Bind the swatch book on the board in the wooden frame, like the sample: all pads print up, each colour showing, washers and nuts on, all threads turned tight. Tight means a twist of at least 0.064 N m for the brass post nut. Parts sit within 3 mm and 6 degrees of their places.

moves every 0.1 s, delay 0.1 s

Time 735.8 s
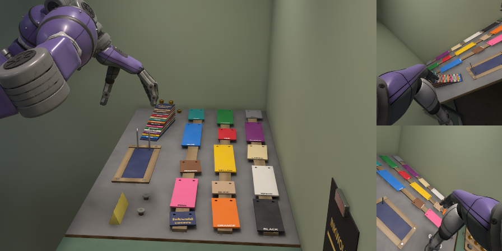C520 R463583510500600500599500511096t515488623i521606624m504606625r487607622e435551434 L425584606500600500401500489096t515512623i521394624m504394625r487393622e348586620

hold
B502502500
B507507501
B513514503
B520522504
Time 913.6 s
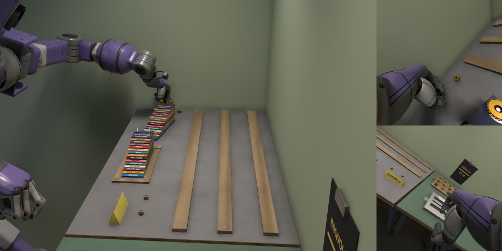C520 R423610420500600500600500493016t517525607i517569608m506544574r490540566e327579414 L474637658500600500459500409009t515467625i524443626m506443626r490460566e391579655

Lm500504497
L500499500m500506497r500500497
L500497500r500500497
L501492500i498507498
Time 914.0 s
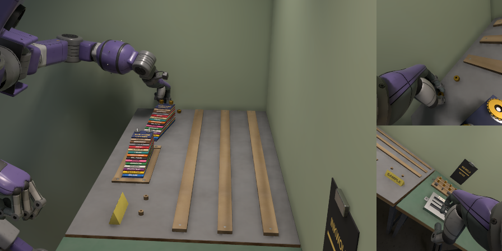C520 R423610420500600500600500493016t517525607i517569608m506544574r490540566e327579414 L474637658500600500459500409006t515465624i524443626m507443625r490460562e391579655

L500487500r500499497
L500477499
L500465497
L499458472500497500500r500499498
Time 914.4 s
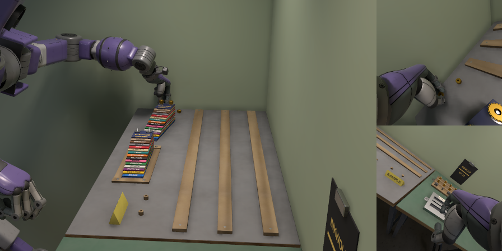C520 R423610420500600500600500493016t517525607i517569608m506544574r490540566e327579414 L474631658500600500459500409006t515465624i524443626m507443625r490459559e390578655

L496459430500493500500e531495489
L496469415500489501500
L497484432500487501500m499505498r500499498
L498497450500486501500e535486481
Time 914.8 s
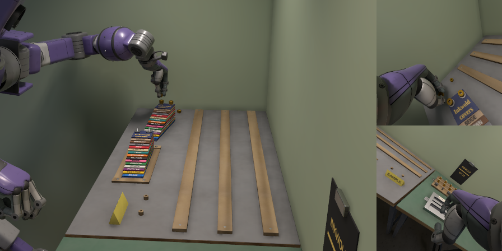C520 R423610420500600500600500493016t517525607i517569608m506544574r490540566e327579414 L473615636501600500468500405006t515465624i524443626m507443625r490458557e400576651

L498501456500485501500e533468479
L498500453500482500500
L497501452500479500500e535463465
L497500452500477500500e534464461
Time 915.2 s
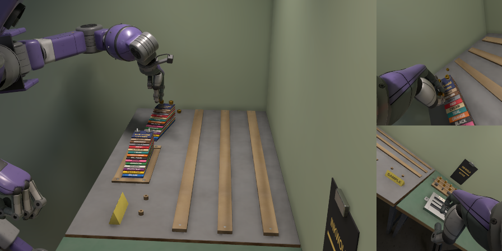C520 R423610420500600500600500493016t517525607i517569608m506544574r490540566e327578414 L472614618500600500486500401006t515465624i524443626m506443625r490457555e415567642

L497498455500476500500e531472459
L498499457499477501500e527483461
L498501461499479501500e522486463
L498501466499481500500e516487468
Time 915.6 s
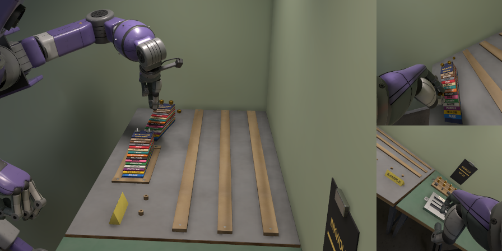C520 R423610420500600500600500493016t517525607i517569608m506544574r490540566e327579414 L471614596500600501524501403006t515465624i524443626m506443625r490457555e429555625

L498500469500483500500e511474463
L498500470500485501500e505457452
L499499469499487500500e500453444
L499500466499491499500e499467447
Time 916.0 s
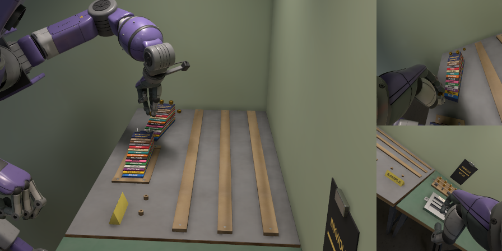C520 R423610420500600500600500493016t517525607i517569608m506544574r490540566e327579414 L470615583500600501545501411006t515465624i524443626m506443625r490457555e434543608

L498501463e501482453
L498504471e502493466
L499507482e502499479
R500500500 L499507493e502501490
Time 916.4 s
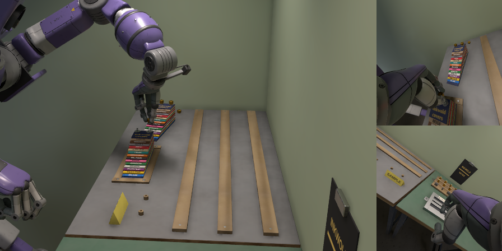C520 R423610420500600500600500493016t517525607i517569608m506544574r490540566e327579414 L470615568501600500555500416006t515465624i524443626m506443625r490457555e434534588

hold
L500500500
hold
hold
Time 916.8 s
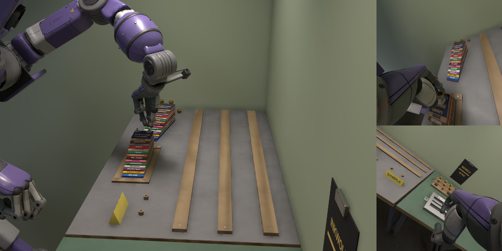C520 R423610420500600500600500493016t517525607i517569608m506544574r490540566e327579414 L470617566500600500554500416006t515465624i524443626m506443625r490457555e434534586

hold
L500502501
L500504501
L500505501
L500504500
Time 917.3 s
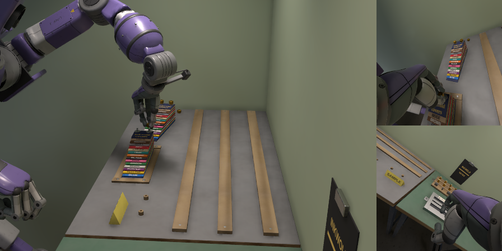C520 R423610420500600500600500493016t517525607i517569608m506544574r490540566e327579414 L470618566500600500554500416006t515465624i524443626m506443625r490457555e434534586

L500504500t502489497i499508497
L500503500
hold
hold
